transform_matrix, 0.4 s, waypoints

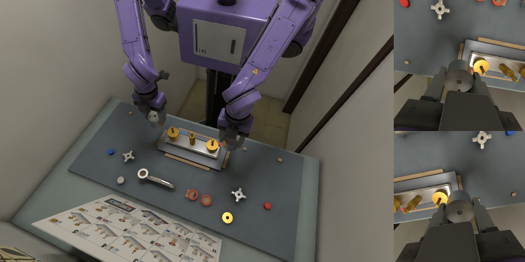R 454 -115 174, 0 0 -100, 2 -100 0, 52. L 444 166 175, 0 1 -100, 2 -100 -1, 52. Base. Camera 798 199 744, -50 -22 -83, -38 92 -2
right matrix: 1.000 0.024 0.000 0.454 0.024 -1.000 -0.004 -0.115 0.000 0.004 -1.000 0.174; gripper: 0.052
left matrix: 1.000 0.025 -0.001 0.444 0.025 -1.000 0.009 0.166 -0.001 -0.009 -1.000 0.175; gripper: 0.052
base: 0.000 0.000 0.000

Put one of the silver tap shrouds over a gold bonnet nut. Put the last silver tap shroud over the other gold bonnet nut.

right matrix: 1.000 0.025 0.000 0.445 0.025 -1.000 0.001 -0.057 0.000 -0.001 -1.000 0.183; gripper: 0.046
left matrix: 1.000 0.024 -0.002 0.442 0.024 -1.000 0.002 0.103 -0.002 -0.002 -1.000 0.183; gripper: 0.046
